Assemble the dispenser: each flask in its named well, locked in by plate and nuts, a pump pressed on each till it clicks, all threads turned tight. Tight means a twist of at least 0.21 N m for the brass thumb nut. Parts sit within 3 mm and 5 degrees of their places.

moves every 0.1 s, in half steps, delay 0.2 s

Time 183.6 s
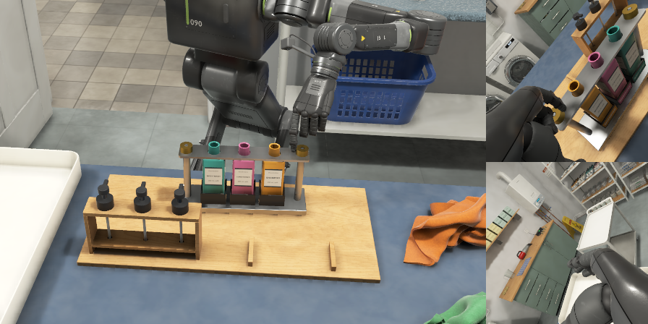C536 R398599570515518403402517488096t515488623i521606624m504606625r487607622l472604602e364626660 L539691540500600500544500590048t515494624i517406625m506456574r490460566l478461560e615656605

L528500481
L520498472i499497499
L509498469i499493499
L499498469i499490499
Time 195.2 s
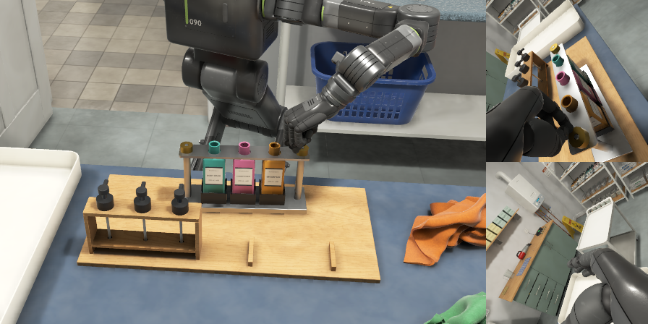C536 R398599569515518403402517488096t515488623i521606624m504606625r487607622l472604602e364626660 L536690527500600499599500510000t510444618i517445623m506454571r490460562l479460556e606646589

Lt510481488m500500497l500500498
Lt510482489i505524486m500500497r500499497l500499498
Lt510484491i504519489m500500497r500499498l500499498
Lt509486491i504518490m500500497r500499498
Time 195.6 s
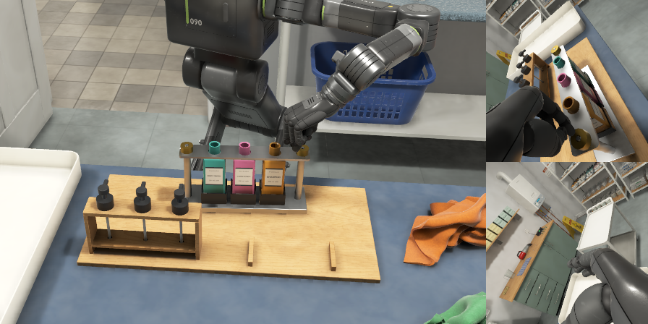C536 R398599570515518403402517488096t515488623i521606624m504606625r487607622l472604602e364626660 L536689526499600498599501510000t509443617i518449622m506452569r490459558l479460553e606646589

Lt507493496i503511496m500500497r500499497l500499498
Lt506514506i500488505m500505506r500501509l501502508
Lt505514504i500491504m500505506r500501509l501502508
Li497493503m500504503r500500506l500501505
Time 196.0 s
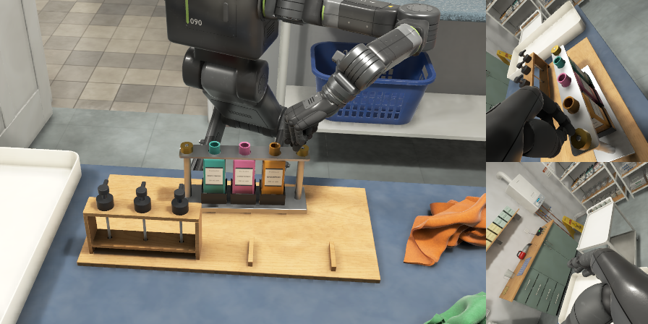C536 R398599570515518403402517488096t515488623i521606624m504606625r487607622l472604602e364626660 L536689526499600497599502510000t510445618i520448623m506453568r490459557l479460552e606646589

L504508507i500493503m500501498
L499502504t504511503i500490503m500500499r500500499
L497496503t502520503i500482503m500500501r500501501l501500501
L497490503t501526502i499479502m500500503r500500502l500500502
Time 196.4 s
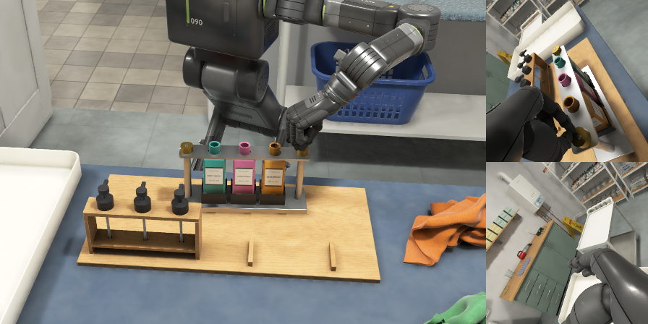C536 R399599570515518403402517488096t515488623i521606624m504606625r487607622l472604602e364626660 L537688526499600498599501510000t512457620i519445625m506457571r490459563l478461558e606646589

L499486504t501524502i498486500l500500502
R499498502 L499488504500494500500t502514501r500500502l500500501
L499494504500486500500t501504501i498498499
L501496504500476500500
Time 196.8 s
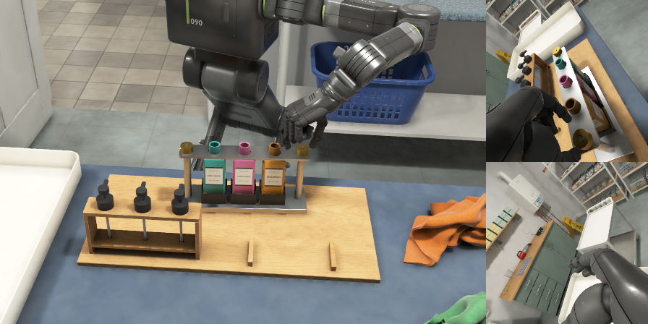C536 R399599570515518403402517488096t515488623i521606624m504606625r487607622l472604602e364626660 L536687527500600499599501510026t513481623i517425627m506457574r490459565l478461559e606645588

L503496503500470500500t500498500
L503498503500464500500t501498501
L503498503502462500500
L501498504502462500500i499501500
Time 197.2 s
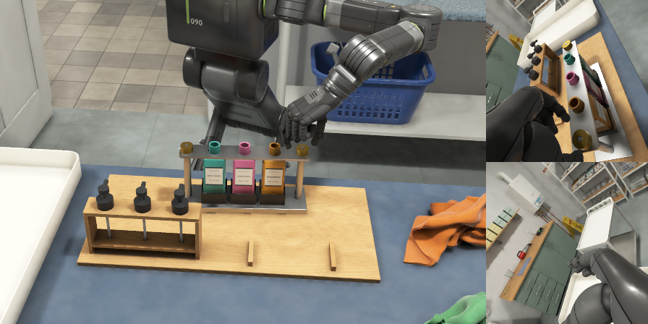C536 R399599570515518403402517488096t515488623i521606624m504606625r487607622l472604602e364626660 L537686527500600499596501528027t514483624i516424626m506457574r490460566l479461560e608646591

L501498504500462500500
L501498504500460500500
L503496503500460498500
L503498503501462498500
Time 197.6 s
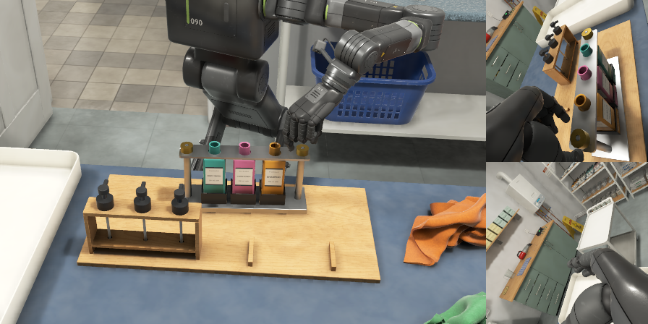C536 R399599570515518403402517488096t515488623i521606624m504606625r487607622l472604602e364626660 L538687527500600499585500553026t515482625i515425626m506457574r490460566l479461560e610648595

L503498503502462500500
L503498503500462500500
L500498502500464500500
L500498502500474500500
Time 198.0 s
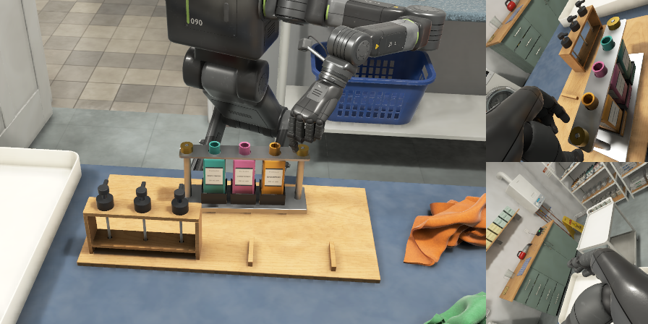C536 R399599570515518403402517488096t515488623i521606624m504606625r487607622l472604602e364626660 L539686528501600500565499576026t515482625i515425626m506457574r490460566l479461560e612650597

L500498502500482500500
hold
hold
hold
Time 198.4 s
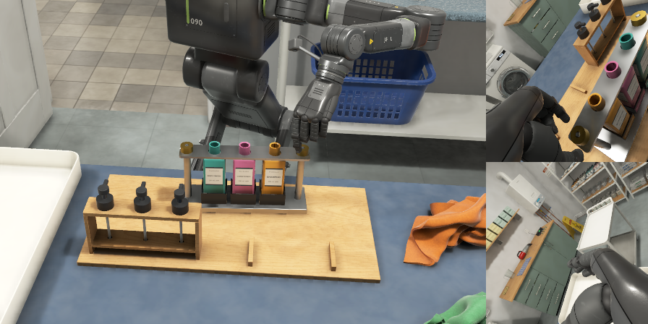C536 R399599570515518403402517488096t515488623i521606624m504606625r487607622l472604602e364626660 L539686528500600500553499585026t515482625i515425626m506457574r490460566l479461560e612650597

L497508503t500497499i500504499
L493516504t501492498i501510498m500500499r500500498l500500499
L495522503t500497499i500504499m500500501r500500499l501500500
L496518501t501493499i501507499m500500499r500500498l500500499
L498510500t500503501i500496501m500500501r500500501l500500501
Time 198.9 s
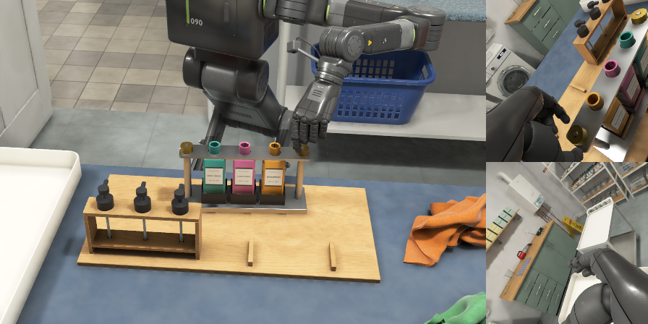C536 R399599570515518403402517488096t515488623i521606624m504606625r487607622l472604602e364626660 L538689529501600500553499585018t515477623i515431625m506457573r490460565l479461559e612650597

hold
L499500502
hold
hold
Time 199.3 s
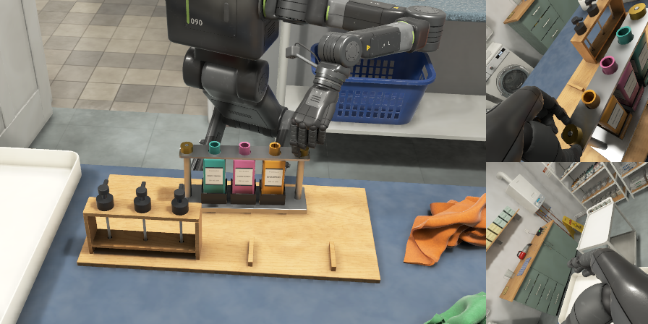C536 R399599570515518403402517488096t515488623i521606624m504606625r487607622l472604602e364626660 L538691528501600500553499585019t515477624i516429625m506457574r490460566l478461560e612650598

Lt500499500i500501500
Lt500495500i500505500
L498498500
Lt500496500i500505500
Lt500496500i500505500
Li500505500
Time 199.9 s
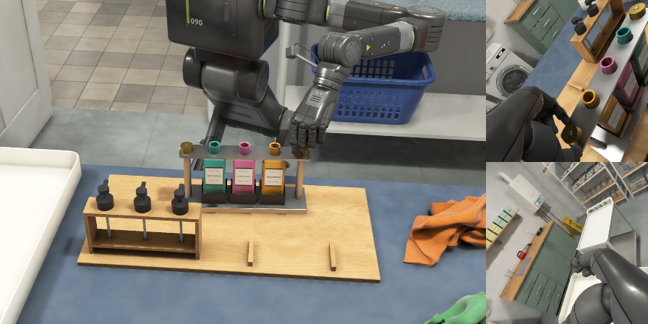C536 R399599570515518403402517488096t515488623i521606624m504606625r487607622l472604602e364626660 L538691529501600500553499585017t515475624i516431626m506457574r490460566l478461560e612650598

Lt500496500i500505500
Lt500498500i500504499
Lt501483495i502518494m500500498r500500498l500500498
Lt503469488i505531486m500500497r500500497l501500497
Lt504463483i507536481m500500497
Lm500500497r500500497l501499497
Lt504463483i507537481m500500497r500500497
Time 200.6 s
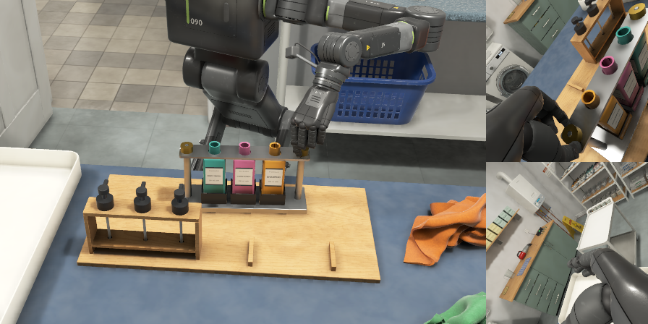C536 R399599570515518403402517488096t515488623i521606624m504606625r487607622l472604602e364626660 L538691528501600500553499585010t516471624i515436625m506457573r490460564l479461558e612650597

Lm500500497l500500498
Lm500500497r500500497l500500498
hold
Lt503464483m500500497r500500497l500499498
hold
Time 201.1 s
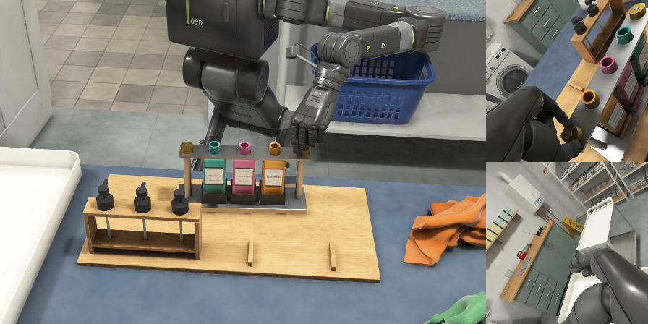C536 R399599570515518403402517488096t515488623i521606624m504606625r487607622l472604602e364626660 L538691528501600500553499585009t516470624i515436625m506457567r491460559l479460554e612650598

Lm500500497r499499498l500499498
hold
L500496500502504500500
L500496500502516500500m500499499r500499499l500499499
L500498500500528500500
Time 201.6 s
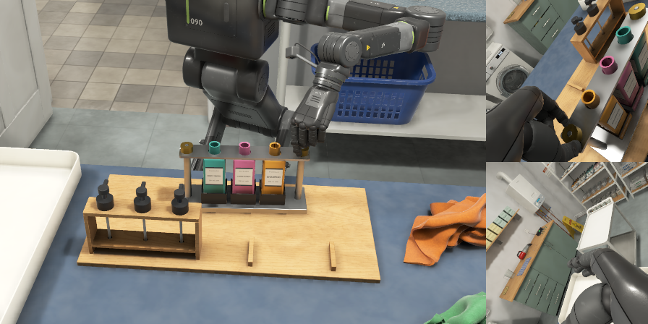C536 R399599570515518403402517488096t515488623i521606624m504606625r487607622l472604602e364626660 L538691529501600501553499585009t516470624i515436625m507456564r490459557l478459552e612650598

L499498502498534500500
L499496502500530500500m500499499r500498499
L499496502500518500500
Lt497465483
